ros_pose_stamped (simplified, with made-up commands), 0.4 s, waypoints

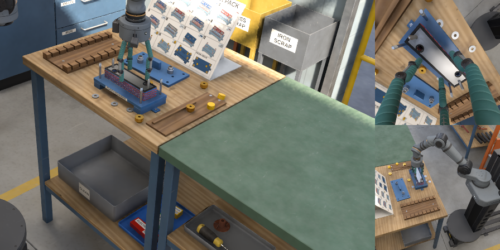R 507 -347 938, 0 0 -100, -100 0 0, 85. Base. Camera -559 -1476 1812, 64 52 -57, 68 -73 10
pose: {position: {x: 0.5067, y: -0.3466, z: 0.9379}, orientation: {x: 0.708, y: -0.706, z: 0.001, w: 0.001}}
gripper: {position: 0.0850}
base: {forward: 0.0000, left: 0.0000, turn_left: 0.000}

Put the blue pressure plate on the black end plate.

pose: {position: {x: 0.5074, y: -0.3458, z: 0.9420}, orientation: {x: 0.711, y: -0.703, z: 0.001, w: 0.001}}
gripper: {position: 0.0892}
